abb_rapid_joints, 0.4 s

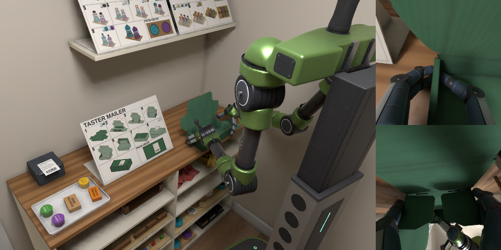R joints 6 17 70 54 -64 162, 599 -106 883, -17 67 -72, -97 -25 0, 126, tips 0 -77 144, 12 71 145, -12 80 143. L joints -13 -7 100 27 -40 89, 580 119 890, 69 20 -69, 27 -96 0, 6, tips 0 8 141, 12 -15 145, -12 -15 145. Torso joints 701. Base. Camera -476 842 1845, 69 -46 -56, -51 -86 6
T_ROB_R: MoveAbsJ [6.2,17.5,70.1,53.7,-63.7,161.7], vmax, fine, tool0;
T_ROB_R: g_MoveTo 126.1;
T_ROB_R: Set_thumb [0.0,-76.9,144.0];
T_ROB_R: Set_index [11.5,71.3,144.7];
T_ROB_R: Set_middle [-11.5,80.4,143.2];
T_ROB_L: MoveAbsJ [-13.5,-7.4,100.2,27.1,-39.8,89.0], vmax, fine, tool0;
T_ROB_L: g_MoveTo 6.1;
T_ROB_L: Set_thumb [0.0,7.9,140.9];
T_ROB_L: Set_index [11.5,-15.2,145.1];
T_ROB_L: Set_middle [-11.5,-15.2,145.1];
Set_torso [701.5];
Set_base [0.0,0.0,0.0];

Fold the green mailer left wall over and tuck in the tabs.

T_ROB_R: MoveAbsJ [6.0,17.4,70.1,53.6,-63.6,161.9], vmax, fine, tool0;
T_ROB_R: g_MoveTo 117.0;
T_ROB_R: Set_thumb [0.0,-65.0,148.8];
T_ROB_R: Set_index [11.5,59.4,148.7];
T_ROB_R: Set_middle [-11.5,71.3,147.2];
T_ROB_L: MoveAbsJ [-13.6,-7.4,100.3,27.1,-39.7,89.2], vmax, fine, tool0;
T_ROB_L: g_MoveTo 0.0;
T_ROB_L: Set_thumb [0.0,-5.3,135.3];
T_ROB_L: Set_index [11.5,4.9,136.7];
T_ROB_L: Set_middle [-11.5,5.4,136.7];
